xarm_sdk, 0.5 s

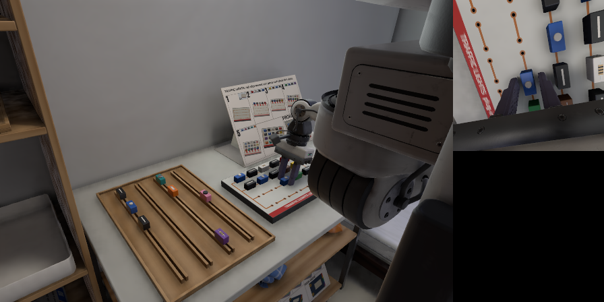R 575 -281 42, 0 20 -98, 100 0 0, 32. Base. Camera 96 345 522, 70 -56 -45, -61 -79 2
arm.set_servo_cartesian([575.0, -281.0, 42.0, -180.0, -11.8, 90.1])
arm.set_gripper_position(246)
base.move(0.0, 0.0, 0.0)

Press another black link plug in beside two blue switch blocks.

arm.set_servo_cartesian([577.9, -265.0, 87.0, -180.1, -11.8, 91.6])
base.move(-0.1, -0.2, 0.0)
